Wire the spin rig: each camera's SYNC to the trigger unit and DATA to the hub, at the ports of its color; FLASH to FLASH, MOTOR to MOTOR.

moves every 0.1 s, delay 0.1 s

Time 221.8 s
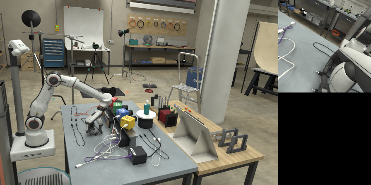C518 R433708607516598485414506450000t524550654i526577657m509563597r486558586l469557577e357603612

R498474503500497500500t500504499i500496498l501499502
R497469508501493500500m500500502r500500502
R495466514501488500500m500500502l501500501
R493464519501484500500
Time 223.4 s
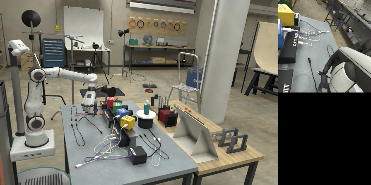C518 R425681639517598513489514402000t525552655i526577657m509562598r486558587l469557579e329596607

R494514520502482501500
R495518520502481501500t501512494i502487492m500500499l500501499
R495524521503481501500
R496528521503482501500t502513494i503486492m500500498r499500499
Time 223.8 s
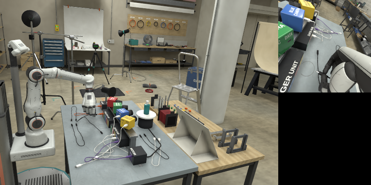C518 R423688649510598519517517403000t525552655i526577657m509562597r486559586l470557578e327596606

R504528520502486501500
R513524518501490501500t502514493i503485491l501500499
R518516515501494500500
R518509510t501515493i502484490m500501499r500501499
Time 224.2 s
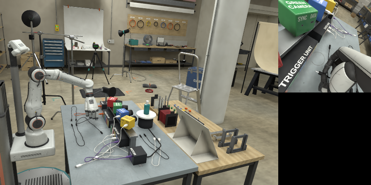C518 R426699658504598522536519409000t525552655i527576657m509562595r486559585l469557577e333597611

R511503504t501516492
R504501500i502483489r500501498l500500499
Rt502517491m500500499
hold
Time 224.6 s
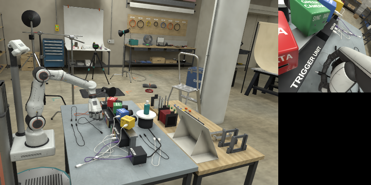C518 R430701660504597522537519409000t524552655i528576657m509563595r486559584l469558576e335597613

Rt503518491i503482488m500500499
R500499499
R501499499501501498500t503519490i504481487m500500499r500500499l501501499
R502499499503502495500
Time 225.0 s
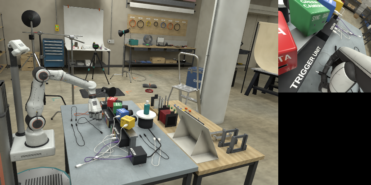C518 R430701660505597523536519409000t525552655i527576657m509563594r486560583l469557576e335597612

R502499499504502494500t503520489i504480486m500500499
R502499500503502493500
R502500500502502495500t503522489i505479486m500500499r500501499l500500499
hold
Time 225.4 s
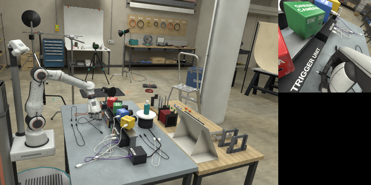C518 R432701660515595526535520408000t525552655i526576657m509563593r486560583l470558575e332597610

Rt503523488i505478485m500501499r500501498
hold
Rt504524487i506477483m500501499l500501499
hold
Rt503520489i504480486m500500498r499501498l500501499
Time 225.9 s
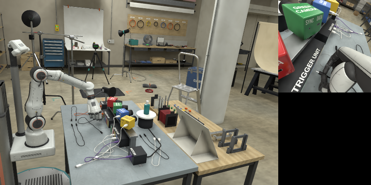C518 R432701660516595527535520408000t525552655i526576657m509564591r486561581l469559573e332597610

R500499498t502516492i503484489m500501496r499501497l500501498
Rt502512494i503487492
Rm500500499
R500500499
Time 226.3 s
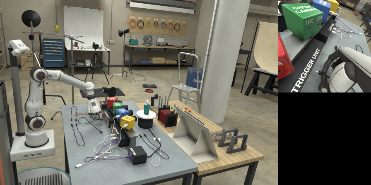C518 R432701660515595527535520408000t525552655i529576658m509565587r485561578l468560571e332597610

hold
hold
hold
hold
R500499500499500501500
